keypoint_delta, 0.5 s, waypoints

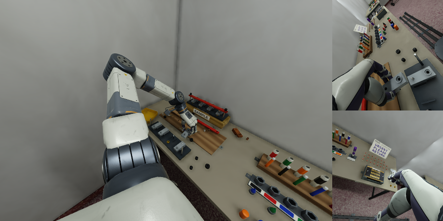R 463 177 -430, 0 100 0, 92 0 40, 96, tips 15 -12 123, 21 106 124, 4 106 125, -13 107 122, -28 104 102. L 136 510 475, 6 100 4, -75 2 66, 24, tips 15 -22 124, 24 -61 126, 7 -61 126, -10 -42 56, -22 -41 51. Base. Head 67 36. Camera 610, 0 59 81, 100 0 0

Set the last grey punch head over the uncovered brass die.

R500500500 L416512515499499484472501498t502476494i498512496m499511495r500500500l500500500 B500500500 E500500
